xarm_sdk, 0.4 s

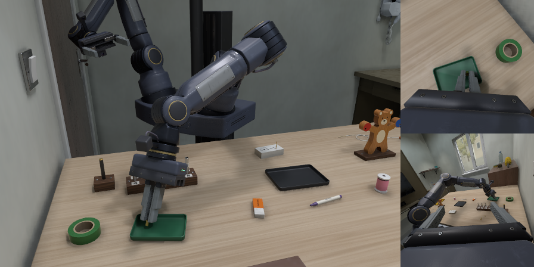R 353 -69 313, 18 98 -10, 95 -20 -22, 110. L 662 373 28, 48 9 -87, 18 -98 0, 8. Camera 1034 776 426, -75 -54 -37, -58 81 -2
right.set_servo_cartesian([352.7, -69.5, 313.4, -115.7, -76.1, 14.4])
right.set_gripper_position(850)
left.set_servo_cartesian([662.1, 373.2, 28.3, -179.8, -29.0, 10.0])
left.set_gripper_position(61)

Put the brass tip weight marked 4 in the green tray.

right.set_servo_cartesian([352.5, -69.7, 313.5, -115.7, -76.2, 14.3])
left.set_servo_cartesian([656.5, 372.6, 20.6, -180.3, -29.2, 10.3])
left.set_gripper_position(178)
